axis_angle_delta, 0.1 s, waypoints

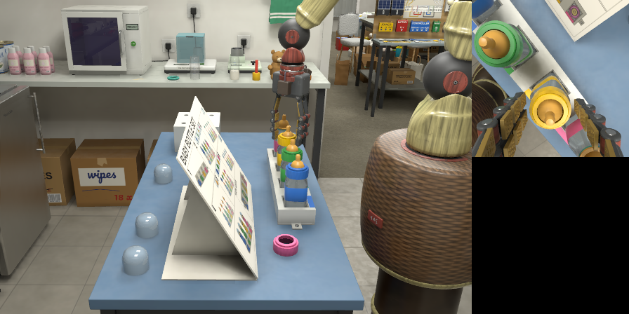R 365 -215 140, 1 0 -100, 57 -82 0, 68. Base. Camera 924 867 578, -32 -86 -39, -94 35 1

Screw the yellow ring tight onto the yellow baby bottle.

position: 0.0 0.1 0.0; rotation: -0.01 0.00 1.00 28.0
base: 0.0 0.0 0.0
